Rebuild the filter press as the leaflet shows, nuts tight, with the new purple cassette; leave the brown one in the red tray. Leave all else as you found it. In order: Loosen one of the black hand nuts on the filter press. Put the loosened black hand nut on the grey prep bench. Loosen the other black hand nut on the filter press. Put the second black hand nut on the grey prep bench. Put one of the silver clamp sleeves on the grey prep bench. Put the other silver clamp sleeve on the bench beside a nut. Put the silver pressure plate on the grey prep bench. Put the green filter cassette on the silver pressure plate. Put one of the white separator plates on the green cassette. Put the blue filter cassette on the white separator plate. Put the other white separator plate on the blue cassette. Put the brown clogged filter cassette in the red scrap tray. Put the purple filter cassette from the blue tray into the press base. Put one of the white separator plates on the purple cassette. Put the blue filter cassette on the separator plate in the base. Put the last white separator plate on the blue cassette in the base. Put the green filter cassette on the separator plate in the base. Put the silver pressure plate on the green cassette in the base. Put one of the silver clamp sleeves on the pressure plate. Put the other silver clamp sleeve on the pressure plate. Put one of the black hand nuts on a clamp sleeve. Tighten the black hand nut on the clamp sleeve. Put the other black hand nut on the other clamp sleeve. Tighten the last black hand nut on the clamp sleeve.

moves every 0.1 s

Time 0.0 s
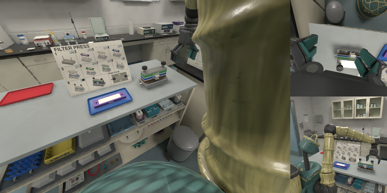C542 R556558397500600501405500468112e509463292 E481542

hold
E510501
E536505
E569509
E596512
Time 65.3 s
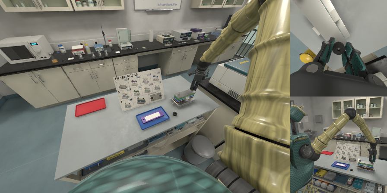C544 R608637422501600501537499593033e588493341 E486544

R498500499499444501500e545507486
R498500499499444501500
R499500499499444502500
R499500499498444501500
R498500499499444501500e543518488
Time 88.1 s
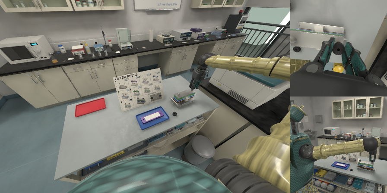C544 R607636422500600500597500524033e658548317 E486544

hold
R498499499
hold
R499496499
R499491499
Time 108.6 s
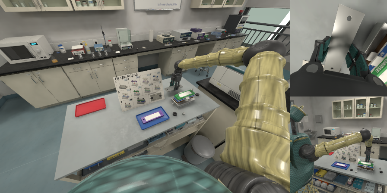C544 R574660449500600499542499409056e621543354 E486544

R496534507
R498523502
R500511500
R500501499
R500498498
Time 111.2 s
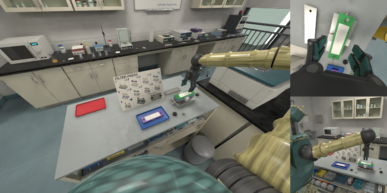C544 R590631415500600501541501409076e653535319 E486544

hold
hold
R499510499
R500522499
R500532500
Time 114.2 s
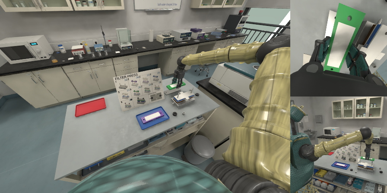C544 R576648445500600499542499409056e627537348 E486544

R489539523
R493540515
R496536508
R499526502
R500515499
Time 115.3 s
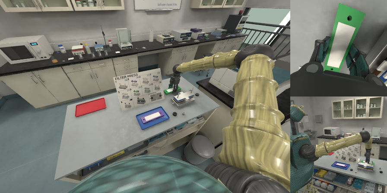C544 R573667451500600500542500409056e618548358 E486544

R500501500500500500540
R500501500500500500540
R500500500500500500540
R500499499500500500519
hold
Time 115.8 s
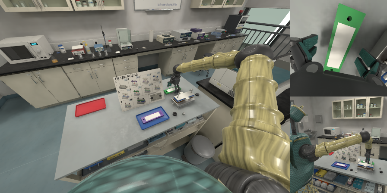C544 R573668451500600500542500409112e618548358 E486544

R499493499
R500483499e506494494
R503471492
R508463481
R512460472
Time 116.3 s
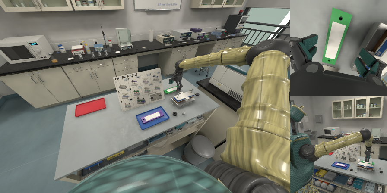C544 R576655445500600500542500409112e623542352 E486544

R515464465e533480467
R517468462e536485464
R518470460499501500500e536488462
R518471460e534491461
R518473459e534496460
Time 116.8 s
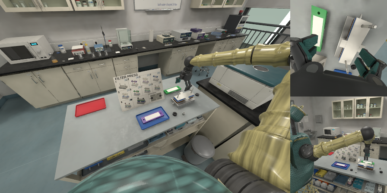C544 R585638425500600501541501409112e642534332 E486544

R517477463
R513482470
R508490481
R503496492
hold
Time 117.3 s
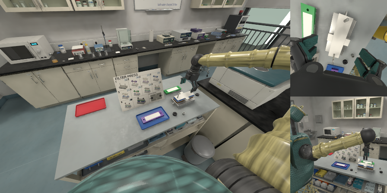C544 R590632414500600500541501409112e653534319 E486544

hold
hold
R499509499
R499519499
R499528500e499510508
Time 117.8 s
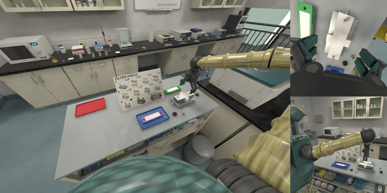C544 R590637414500600500541500409112e652535321 E486544

R500532500
R500535500
R499533500
R499528499
R500521499e500509505
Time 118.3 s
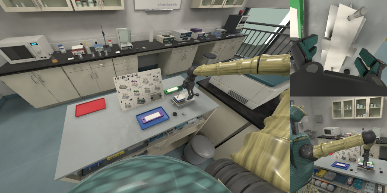C544 R590655414500600499541499409112e649540326 E486544

R500511499
hold
hold
hold
hold
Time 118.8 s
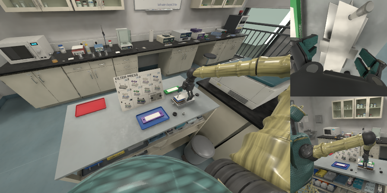C544 R590657414500600500541500409112e650541327 E486544

R500500500500500500460
R500500500500500500460
R499499500500500500460
R499499499500500500460
R499498499500500500490
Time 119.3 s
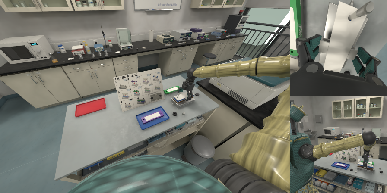C544 R590657414500600500541500409099e650541327 E486544

R499490500500500500490
R499481500500500500490
R499472500
R499468499e505493489
R499466500e505493489
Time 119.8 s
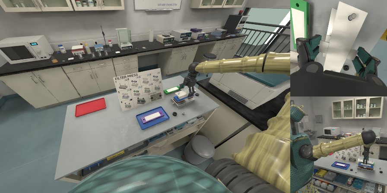C544 R590644414500600500541500409099e651538323 E486544

R498468502
R492473516
R484482532
R478499542e466492536
R477515545e464502540
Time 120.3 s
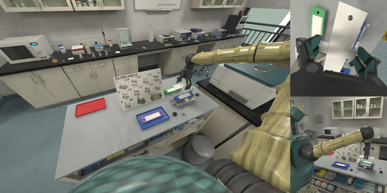C544 R584636428500600499541499409099e643532331 E486544

R480526544e464510541
R481531541
R482537537
R484542532502499500500
R489545522
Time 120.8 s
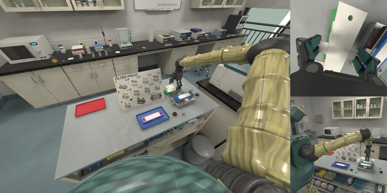C544 R574655448500600499542499409099e623540352 E486544

R494544513e486525518
R498533505e494519510
R500520501e498512505
R500508499
hold
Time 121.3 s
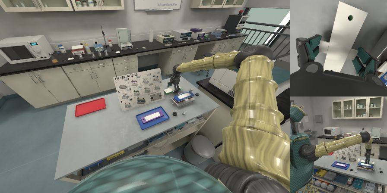C544 R573668451500600500542500409099e618549358 E486544

hold
hold
R500501500500500500513
hold
R500501499
hold
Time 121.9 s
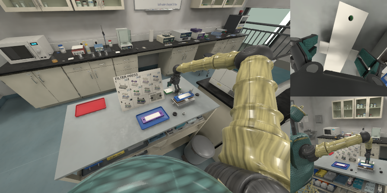C544 R573668451500600500542500409112e618549358 E486544

R500494498
R501484495
R505474487
R511467476
R515465468e531479470
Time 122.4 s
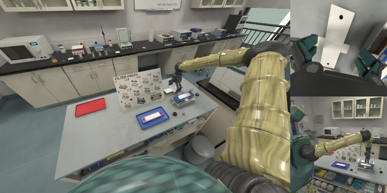C544 R576659445500600500542500409112e624542352 E486544

R516465465500501500500e534482466
R516467464e533484465
R516467463e532486464
R517468462e532490463
R517468462e532494461
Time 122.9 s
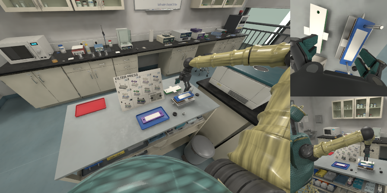C544 R585641426500600501542501409112e642534332 E486544

R515472466e527498466
R512479474e521501473
R507487484
R502495493
R500499498
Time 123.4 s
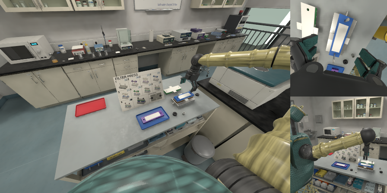C544 R590632415499600501541501409112e652534319 E486544

hold
hold
R500508499500500500464
R500519500
R500528500
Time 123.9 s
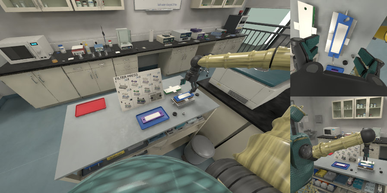C544 R590636414500600500542500409098e652535320 E486544

R500532500e497509510
R499534499500501500500e498512510
R499532499
R500527499500500500500
R500520499
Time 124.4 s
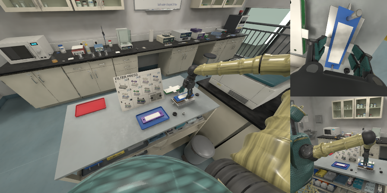C544 R590653414500600500541500409076e650540326 E486544

R499511499
R499503499
hold
hold
R500499500500500500460
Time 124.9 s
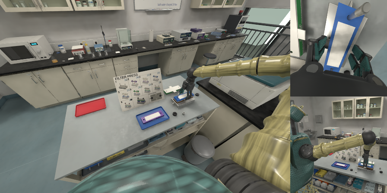C544 R590656414500600500541500409076e649540327 E486544

R500500500500500500460
R499500500500500500460
R499499499500500500460
R499498499500500500490
R499488500500500500490
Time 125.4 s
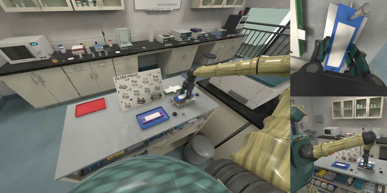C544 R590656414500600500541500409056e649540327 E486544

R499476500501500500490e505495491
R499465499e507493487
R499460499e505491488
R499459500e503489489
R498462503e500489493
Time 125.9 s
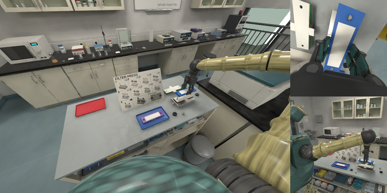C544 R590639414499600501541501409056e652536321 E486544

R492472515e488487508
R485484530e475487525
R480502540e466492537
R478517543500499500500e464500541
R480526542e464507541
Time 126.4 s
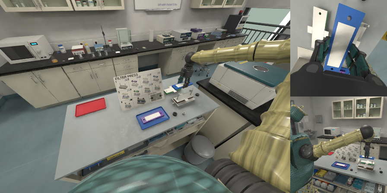C544 R583634430500600499541499409056e639532334 E486544

R481530540e465512539
R482533537e467517536
R483536534e469521533
R487539525e475523528
R492539516e483522520
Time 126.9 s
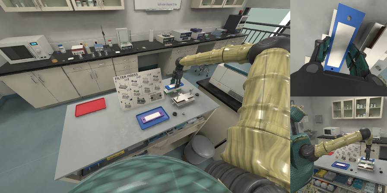C544 R574653449500600499542499409056e622541353 E486544

R497530507e491516512
R499518502e497509505
R500506500
R500501499
hold
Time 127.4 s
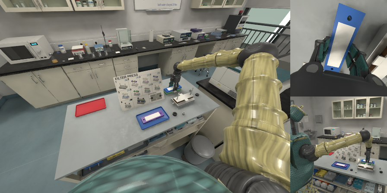C544 R573662451499600500542500409056e619546357 E486544

R500501499
R500502499500500499540
R500502499500500500540
R500501499501500500540
R500499499501500500536
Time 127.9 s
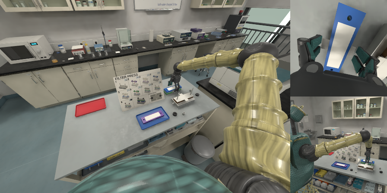C544 R573663451500600500542500409102e619546356 E486544

hold
R499499500
R499498500
R500490499
R502480496
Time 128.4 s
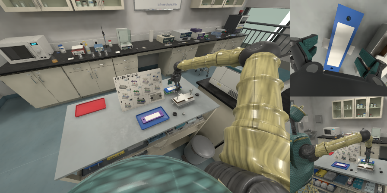C544 R574660450500600500542500409112e619545356 E486544

R507472484
R512469472e527482474
R515469465e532483469
R517471462e533485466
R517473461e533488465
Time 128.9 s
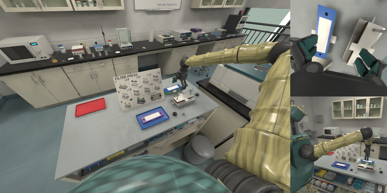C544 R581644435499600501542501409112e633535342 E486544

R517474461e533492464
R518475461499501499500e532495463
R517477462
R513482469
R509487478
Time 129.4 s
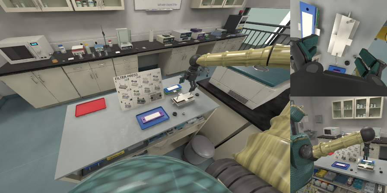C544 R589633416500600501541501409112e650533322 E486544

R505493488
hold
R499500499499500500500
R499500500
R500501500
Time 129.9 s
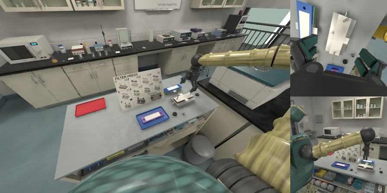C544 R590632414500600500541500409112e652533319 E486544

R500508500
R499517500
R499526500e499509508
R500530500e499511509
R500533499e497510510
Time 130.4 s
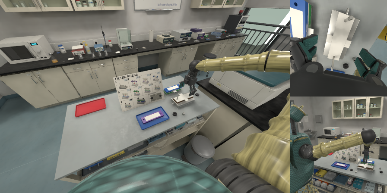C544 R590644414500600500541500409112e651537322 E486544

R500532499e496510510
R499532499e496510510
R499531499e496509510
R499526499e496508509
R500519500e497507507
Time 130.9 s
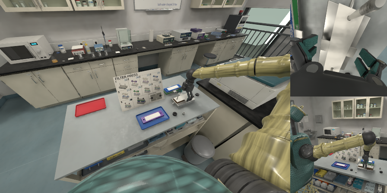C544 R590660414500600500541500409112e648541328 E486544

R499509500
R499502499
R499499499
hold
R499499500500500500460
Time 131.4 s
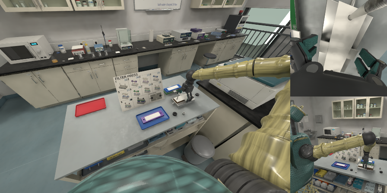C544 R590662414500600500541500409112e648542329 E486544

R499499500500500500460
R499499500500500500460
R500500499500500500460
R500498499500500500490
R500484500500500500490
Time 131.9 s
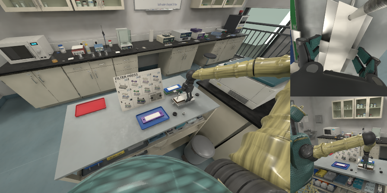C544 R590661414500600500541500409099e648542329 E486544

R499469500500500500490
R499461499e506490487
R499461499e506490487
R499462500e505491489
R498463502
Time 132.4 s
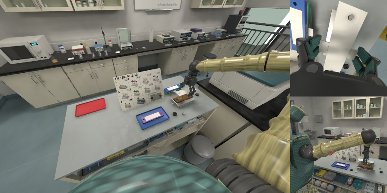C544 R590641414500600500541500409099e651537322 E486544

R494467512
R488473525
R482493536e471491530
R479513542e466501539
R480527542
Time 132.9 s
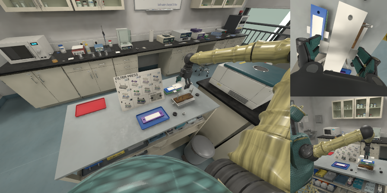C544 R583637431500600499541499409099e640532333 E486544

R481531541
R481534538
R482536535502499500500
R486539528e475524528
R491538521e482525522
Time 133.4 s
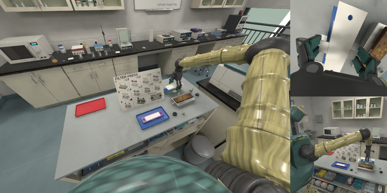C544 R574656449500600499542499409099e622540353 E486544

R495529511
R498518503
R500508498
hold
R501502499500500500500
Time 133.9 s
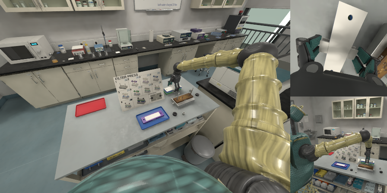C544 R573662451500600500542500409099e619546357 E486544

hold
R500502500500500500513
hold
hold
hold
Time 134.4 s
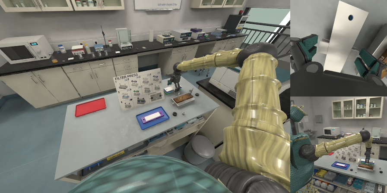C544 R573663451500600500542500409112e619546357 E486544

R500497499
R501490497
R503481493
R508473482
R512470471
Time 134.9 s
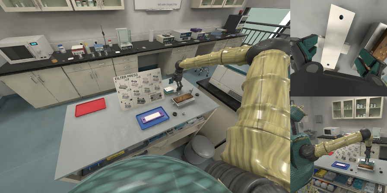C544 R576655445500600500542500409112e623541352 E486544

R515469465e533483468
R516470464e534487466
R517472463e533488465
R517473462499501500500e532490464
R517473462e532494463
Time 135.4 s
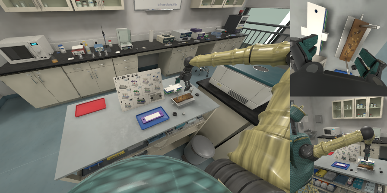C544 R585640426499600501541501409112e641534333 E486544

R516475463e530498464
R513480470e524500470
R509486479e516501479
R505493489
R501497496
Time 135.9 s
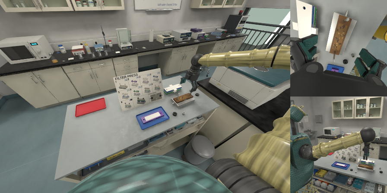C544 R590632414499600500541501409112e652534319 E486544

hold
hold
R500508500500500500464
R500518499
R500526499
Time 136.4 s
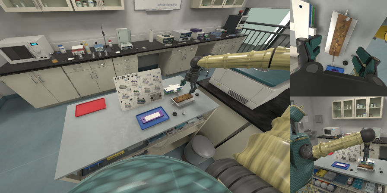C544 R590637414500600500541500409086e652534320 E486544

R499530500e497509509
R499531500e497511510
R499531499e497510510
R500531499e497510510
R500531499e496509510
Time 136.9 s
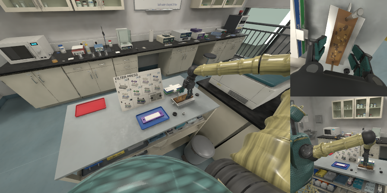C544 R590654414500600500541500409076e650539326 E486544

R499526500e496508509
R499519500e497506507
R499509499e499503503
Re499500501
hold
